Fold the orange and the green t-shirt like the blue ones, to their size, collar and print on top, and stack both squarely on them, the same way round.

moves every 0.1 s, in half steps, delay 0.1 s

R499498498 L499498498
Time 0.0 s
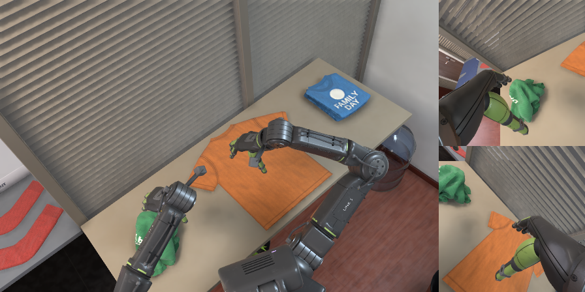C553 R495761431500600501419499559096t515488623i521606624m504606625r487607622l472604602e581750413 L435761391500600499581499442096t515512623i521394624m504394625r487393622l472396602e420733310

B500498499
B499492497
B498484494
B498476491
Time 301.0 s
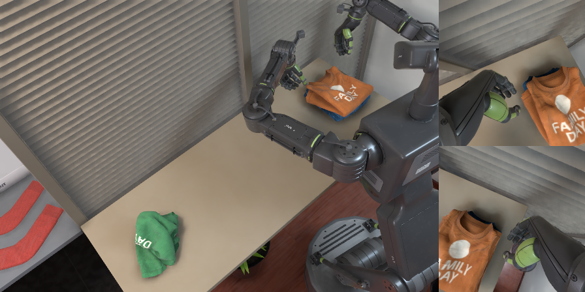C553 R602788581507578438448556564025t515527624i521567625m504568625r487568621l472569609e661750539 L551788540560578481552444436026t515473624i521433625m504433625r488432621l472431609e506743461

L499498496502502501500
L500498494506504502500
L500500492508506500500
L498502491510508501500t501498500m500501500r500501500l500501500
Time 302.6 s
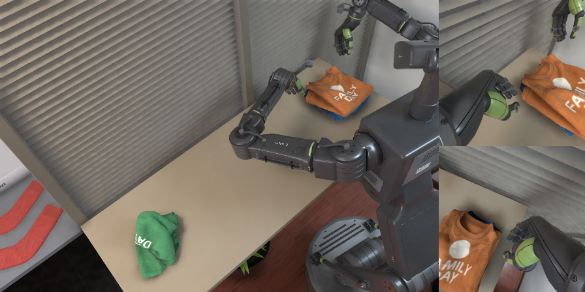C553 R602788581507578438448556564025t515527624i521567625m504568625r487568621l472569609e661749539 L551794533548588500520490403014t515466623i521437625m504437625r488437621l472435609e494752441

L504512487527522506500t500494498i500503499m500502499
L504512487527522506500t500502500i500499500m499500500r500502500l500502500
L506512487526522505500t500495499i500503500m500502500
L506512487526522505500t500502502i500502501m500503501
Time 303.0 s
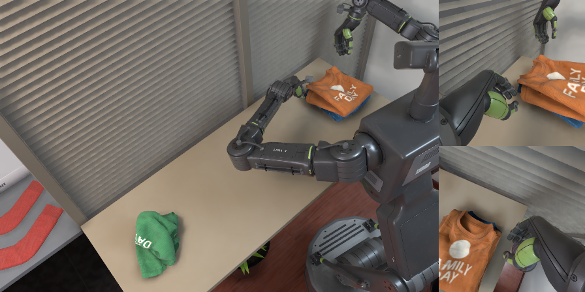C553 R602788581507578438448556564025t515527624i521567625m504568625r487568621l472569609e661749539 L552797531546588511503511401010t515463623i521438624m504438624r488439621l472437609e492757434

L506514487526522505500
L506516487526522505500t500501501i500499500m500501500r500501500
L507516490524520505500t500501500i500501500m500501500
L507516490524520505500l500501500
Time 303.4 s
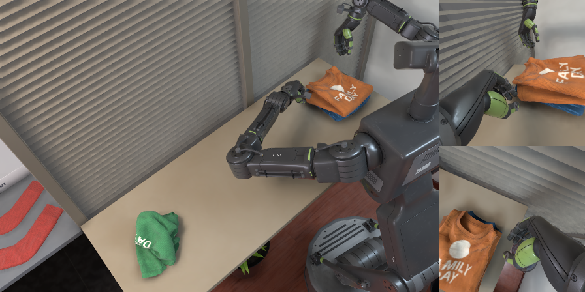C553 R602788581507578438448556564025t515527624i521567625m504568625r487568621l472569609e661749539 L553799529545587519488527405010t515465624i521440625m504441625r488440621l472438609e491760429

L509516492524520505500
L509518492524520505500
L509518490524520505500
L509518490524520505500t500498500i500501500m500501500r500501500
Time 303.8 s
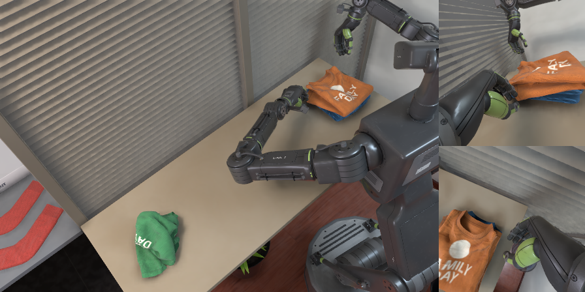C553 R602788581507578438448556564025t515527624i521567625m504568625r487568621l472569609e661749539 L554804528547584529472545415010t515465624i521441625m504441625r488440621l472439609e492764426

L511518491524520505500t501494498i500503499m500502499
L509518492523520507500t500498500i500501500m500501500
L508518494523518507500t500502501m500499500
L508516494520516504500t500501500m500501500
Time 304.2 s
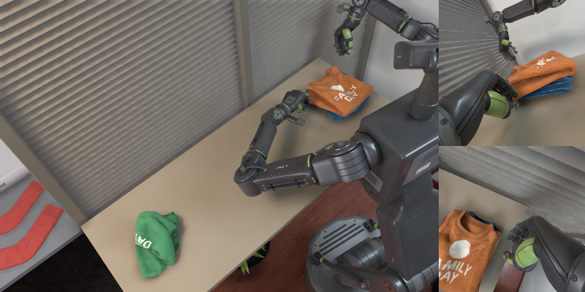C553 R602788581507578438448556564025t515527624i521567625m504568625r487568621l472569609e661749539 L556808526549580536459557429004t516462623i521443625m504443625r488441621l472439609e497777422

L508514494516514502500t500501500m500499500
L507510496513512504500
L505508497512508503500m500499500
L505506497508506502500
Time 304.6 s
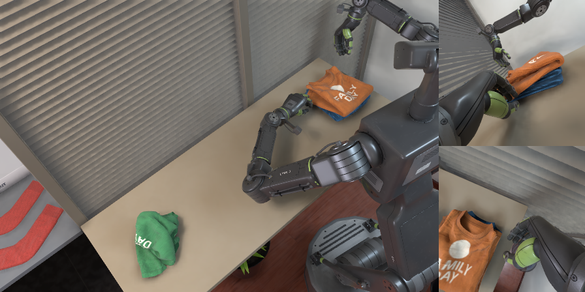C553 R602788581507578438448556564025t515527624i521567625m504568625r487568621l472569609e661749539 L558811526551576541451565442007t515464624i521442625m504442625r488441621l472439609e503785421

L503504497504504501500
L502500499504502501500
L504500499
L508500502
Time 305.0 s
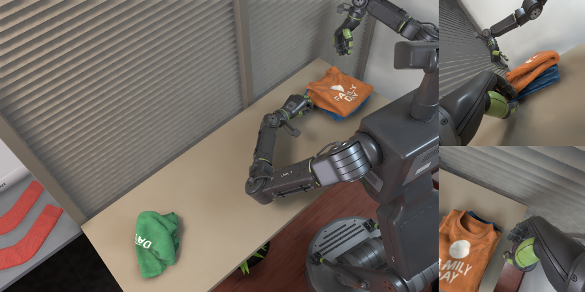C553 R602788581507578438448556564025t515527624i521567625m504568625r487568621l472569609e661749539 L558812526552574542448567446007t515464624i521442625m504441625r488441621l472439609e505788421

L510500507
L512500510
L514500510
L516500509
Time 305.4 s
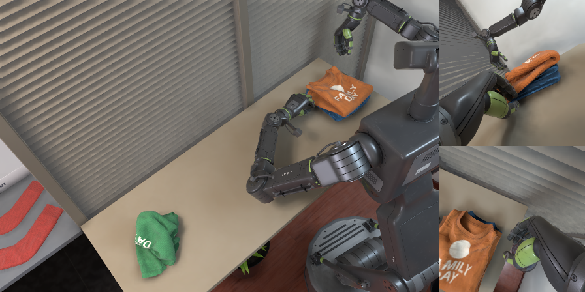C553 R602788581507578438448556564025t515527624i521567625m504568625r487568621l472569609e661749539 L560812527552574543448567447007t515464624i521442625m504441625r488441621l472439609e506788423

L516498511500500500500
L514496510
L514496510e501496519
L516496509
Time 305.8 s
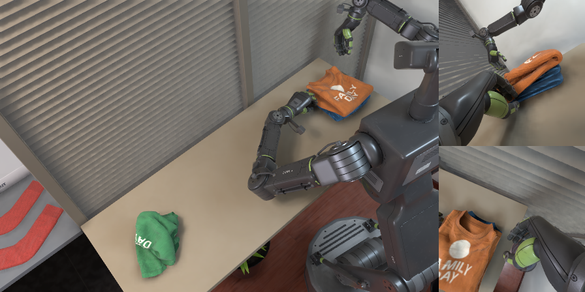C553 R602788581507578438448556564025t515527624i521567625m504568625r487568621l472569609e661749539 L564812530552574542448567447007t515464624i521442625m504442625r488441621l472439609e507789426

L514494508
L510494507
L507496504
hold
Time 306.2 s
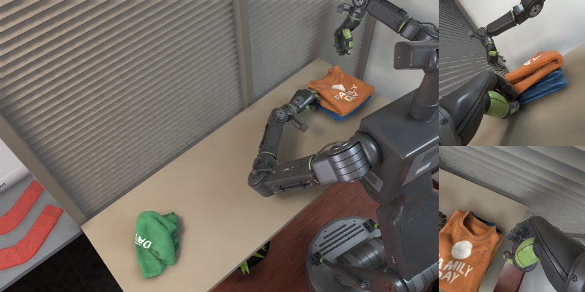C553 R602788581507578438448556564025t515527624i521567625m504568625r487568621l472569609e661750539 L566812532552574542448567447007t515464624i521442625m504442625r488441621l472439609e507788429

L502498499
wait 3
Rt500499500l500501500
R501500496501500502500 Li500499501m500500501
R504502495503500503500t500498500i500501500m500501500r500501500l500501500
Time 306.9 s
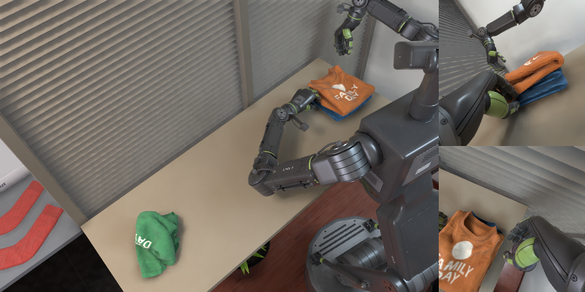C553 R602788581507578438448556564026t515526624i521567625m504568625r487568621l472570609e661750539 L567812533552574542448567447007t515464624i521443625m504442625r488441621l472439609e507788429

R510506495505500505500
R514508496507502510500t500498500i500502500m500502500r500502500l500502500 Li500499500
R516514494511502513500r500502500
R517518492513502514500t500498500i500503500m500502500r500503500l500503500
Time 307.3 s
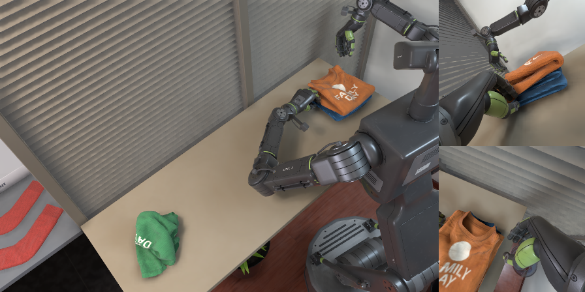C553 R603790581502581442445550567029t514524624i521569625m504569625r487569621l472571609e666752539 L567812533552574542448567447007t515464624i521442626m504442626r488441621l472439609e507788429

R517520490514502516500 Lm500500499
R515520490515502519500t501497500i500503500m500502500r500503500l500503500
R515522490515502519500
R513522489514502516500i500502500m500502500
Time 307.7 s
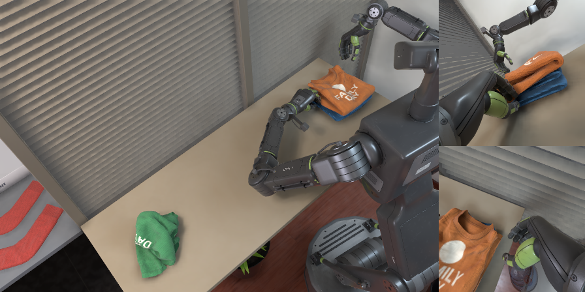C553 R606794580492586450441537572033t515523624i521571625m504571625r487572621l472574609e679758535 L567812533552574542448567447007t515464624i521442626m504442625r488441621l472439609e507788429

R510524488513500514500 Li500498500
R508524486511500513500t500498500i500501500m500502500r500501500l500501500
R508524486511500513500
R506524487513500514500i500501500r500502500l500502500
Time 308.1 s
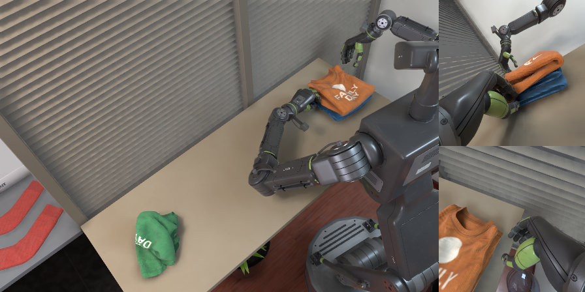C553 R608801578481590460438521576038t515520624i521573625m504574625r487574621l472576609e689763531 L567812533552574542448567447007t515464624i521442625m504442625r488441621l472439609e507788429

R506524487511502513500r500501500
R506524487511502513500t500499500i500501500m500501500r500501500 Li500499500
R503520488509500511500
R501518490508500509500
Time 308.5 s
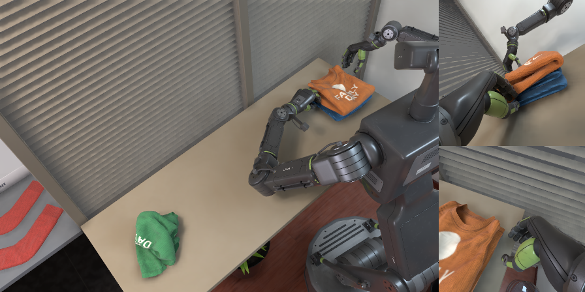C553 R609807576472591468437508577040t515519624i521574625m504575625r487575621l472577609e696766526 L567812533552574542448567447007t515464624i521441625m504442625r488441621l472439609e507788429

R500512492505500505500 Li501500500
R500506494503500503500 L497498495
R498500493 L495496495i500500501
L496498493
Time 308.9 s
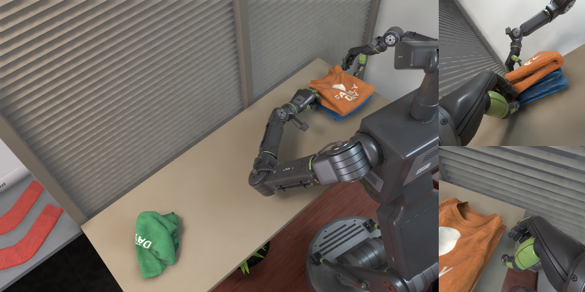C553 R609809575469591471437503577041t515519624i521575625m503575625r487575621l472577609e699767523 L567812533552574542448567447007t515464624i522442625m504442625r488441621l472439609e507788429

R494498492 L494498492
R492498491 L494498492
R489498488 L495498495
R489498488 L497498495
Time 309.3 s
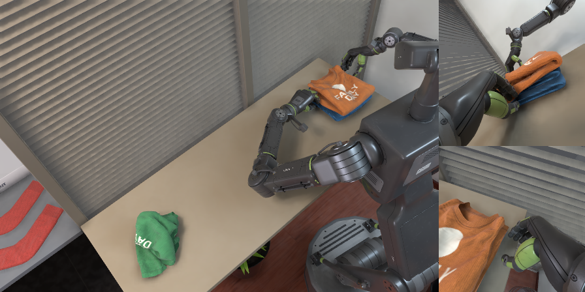C553 R608809574469591471437503578041t515519624i521575625m503575625r487575621l472577609e699768523 L566812532552574542448567447007t515464624i521441626m504442625r488441621l472439609e507788428

R487498488
R487498486
R487498486 L499498498
R487498486
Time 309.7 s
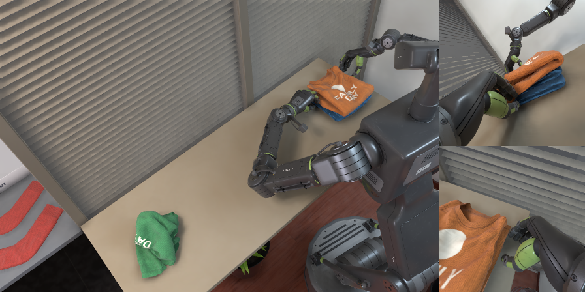C553 R605809572469591471437503578041t515519624i521575625m503575625r487575621l472577609e698768523 L566812531552574542448567447007t515464624i521442626m504442625r488441621l472439609e507788428

R487498486 Li500500499
R485498485 Li500499500m500499501
R485498485
R487500486 Li500496501
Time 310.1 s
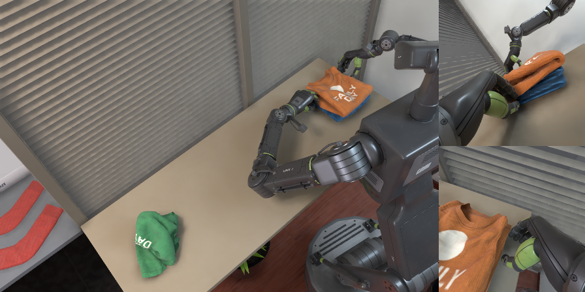C553 R604809571469591472438503578041t515519624i520576625m503575625r487575621l472577609e697769524 L565812531552574542448567447004t515464624i521445624m504445624r488442621l472439609e507788427

R489500487 Lm500495503
R489500487i502497501 Li500494501m500494503r500499501
Li500494502m500493503
Ri503496501 Li500493503m499492504
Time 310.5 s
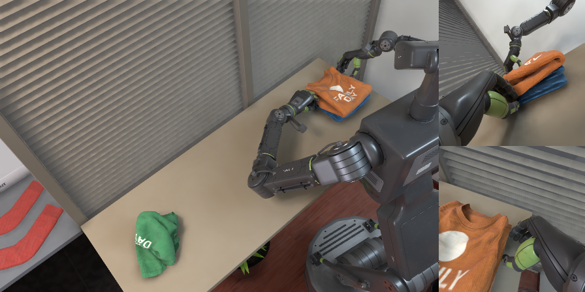C553 R602809570469591472438503578042t515519624i519577625m503575625r487575621l472577609e697769524 L565812531552574542448567447004t515464624i521445624m504446623r488442621l472439609e507788427

Ri503495500 Lm499491504r499498501
Ri503495499 Li501493502m499490504
Ri503494499 Li501492502r499498501
Lm499489504
Ri504494499 Li501492502r500497501
Ri504493499 Li501492502m500488504
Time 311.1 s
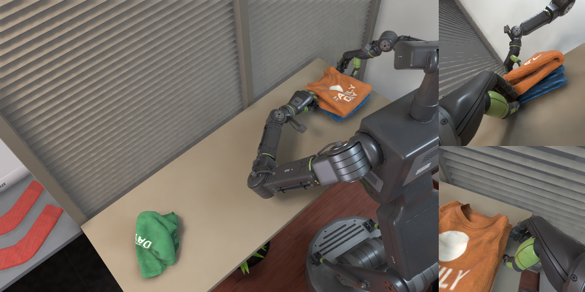C553 R602809571469591472438503579042t515519624i520577625m503575625r487575621l472577609e697769524 L564812531552574542448567446005t515464624i521443625m504444624r487442622l472439609e506788427

Li501491502
hold
Li500491502m499488504
Lm499488505
Ri504493500 Lm499488505
Lm499488505r500499500
Lm499487505
Ri503492499
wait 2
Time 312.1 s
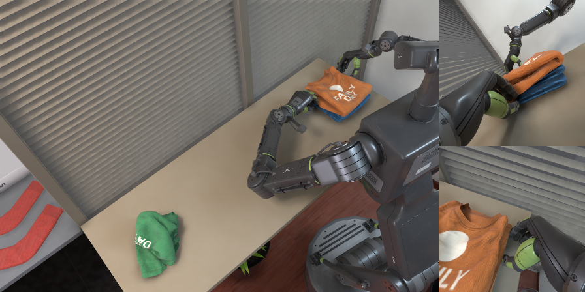C553 R603809571469591473439503579041t515519624i521575626m503575625r487575621l472577609e697769524 L564812531552574542448567446007t515464624i521442625m504443625r487441622l472439609e506788427

hold
Lm500486505r501500500
Ri503495499 Li501491503
hold
Lr499500500
Li500491502m499486505r499501500
Ri503496500
hold
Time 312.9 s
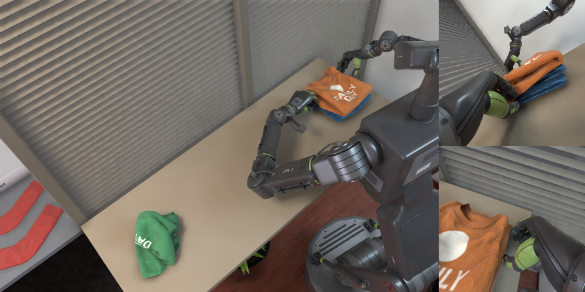C553 R603809571469591473439503579040t515519624i521574625m503575625r487575621l472577609e697769524 L564812531552574542448567446007t515464624i521442626m504443625r487441622l472439609e506788427

Ri503497500
hold
Lm499485505
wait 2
Ri502497500
Ri502498500 Li501491501
hold
Ri503498500
hold
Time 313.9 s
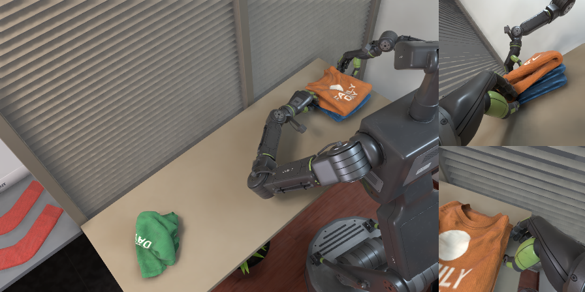C553 R603809571469591473439503579041t515519624i521574625m503575625r487575621l472577609e697769524 L564812531552574542448567446008t515464624i521441625m504442625r487442622l472439609e506788427

R493500488 L506498502m499485504
R496500491 L502498499
R500498494 L499498496i500494502
R504498499 L496498493i500496502
R509496505 L491496487i500499501m500492503
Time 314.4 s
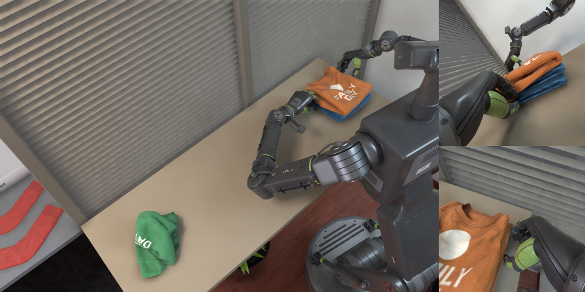C553 R603809571469591472438503578041t515519624i522575625m503575625r487575621l472577609e697769524 L564812530552574542448567447013t515464624i522437626m504437627r487442622l472439609e506788426

R512496508 L487494486498500499500t500498500i500505499m500502499r500504500l500505500
R514494508i499501500 L485494485496496501500t500501500i500506498m501510497r500499500l501500500
R512490508i498502500 L487488486493492502500t500502501r500497500l501498500
R509482505i498502500 L487480486487488502500m500505498
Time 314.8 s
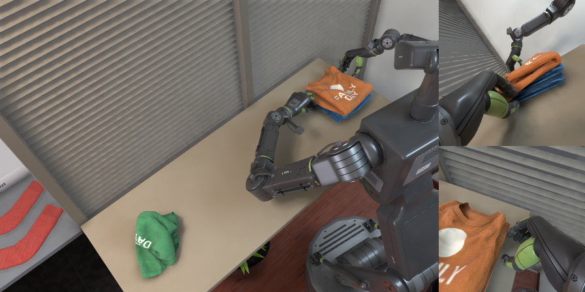C553 R605809572469591471437503578040t515519624i523573625m503575625r487575621l472577609e698768523 L561811528551575542449566445011t515463624i521439626m504435627r487443622l472441609e504787423

R507474504m501499500 L489470487483486501500t500503500i500499500m500500499r500497500l500497500
R507468504i499500500 L493462488483484501500e455426504
R506464502t500501500i499499500m500499500r500499500l500499500 L495456488483484501500t500503500i500498500m500498500r500498500l500497500
R504462499 L496454491483484501500t500502500l500498500
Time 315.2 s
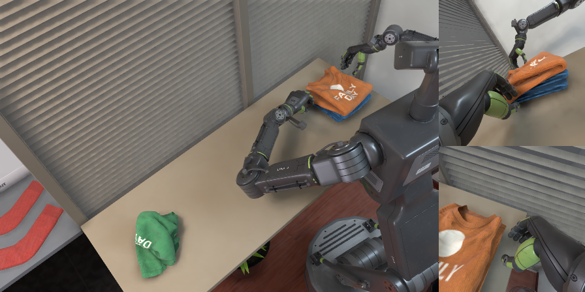C553 R607805574469591471437503578041t515519624i521574625m504575625r487575621l472577609e699766524 L559807526547580538453559435012t515466624i521440626m504440625r487439622l473437609e496776422

R503464497499500498500i500499500m500499500 L502458492481484501500t500503500i500497500m500497500r500497500l500497500
R501468498497500495500 L504462495482482503500
R501472498495498490500 L505466495484482504500
R501470496493498488500t500502500i500499500m500499500r500499500e480480517 L505466497482480503500t500503500i500497500m500497500r500497500l500497500
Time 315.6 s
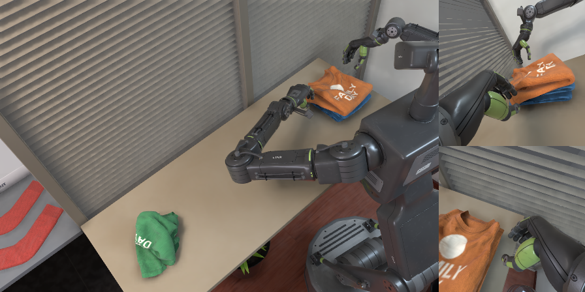C553 R608797574471591470437505578039t515520624i521573625m504573625r487574621l472576609e699764525 L558798524539586532461547421018t515470624i521437625m504436625r487436622l473434609e490758425

R499464496493498488500t500501500i501500500m499500500 L504460499480474505500l500498500
R501458496492498485500t500502500i500499500m500499500l501499500 L502452499479472507500t500504500i500496500m500496500r500496500l500497500
R500456494492498485500t500500501i499500500m500500499 L502450499479472507500m500498500
R500456492493498488500i499500500m501500500 L504452499481474507500t500503500i500497500m500497500r500497500l500497500
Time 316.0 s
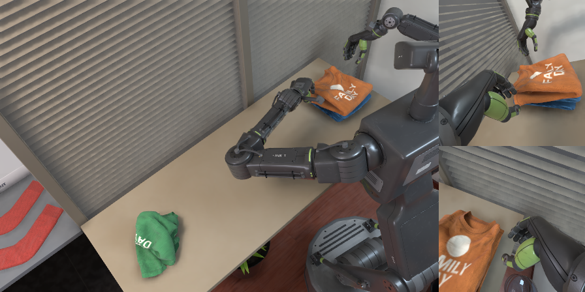C553 R609790573480591464437516576037t515521624i521573625m504573625r487574621l472576609e695760529 L558790524530592526475533409025t515473624i521434625m504433625r487433622l473431609e490757429

R500462494493498490500 L503460497484478506500
R500470494495498490500i501500500 L503468497486484504500l500498500
R500480494m499500500 L503478497491490504500t500501500
R501488496499500498500 L501488496495494503500
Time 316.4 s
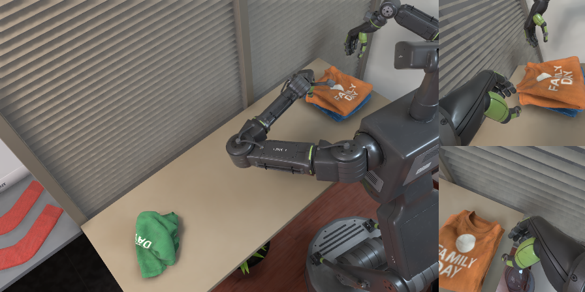C553 R609783572488590459438525574037t515520625i521573625m505573625r487574621l473576609e690756532 L559782523522596518489521403030t515476624i522431626m504430625r487430622l473428609e492752436

L501494496
Rt500500499
hold
hold
L499498498499498498500
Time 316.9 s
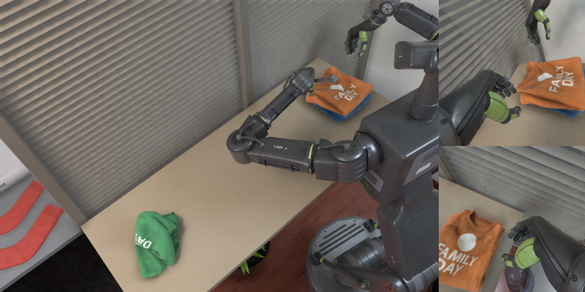C553 R609781572489590458438526574037t515521624i521572625m504573625r487574621l473575609e689755533 L559781523520597517491519402031t515476624i522431626m504430625r487430622l473428609e492751438

L499498498499496498500
L499500498497492495500
L498500499496490493500
L496500499495486490500
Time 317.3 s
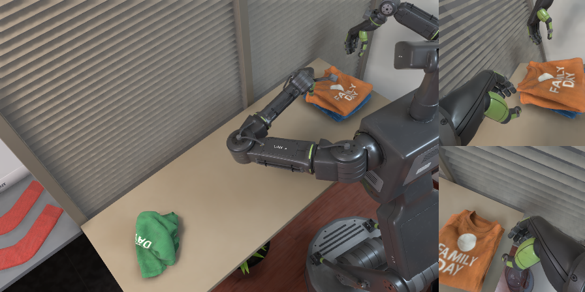C553 R609781572489590458438526574037t515521624i521572625m504573625r487574621l473575609e689755533 L559781523521596516494518402031t515476624i522431626m504430625r487430622l473428609e492751438

L494502498493482488500
L494504498490478485500
L494504498488474484500
L496504499490472485500e504500507
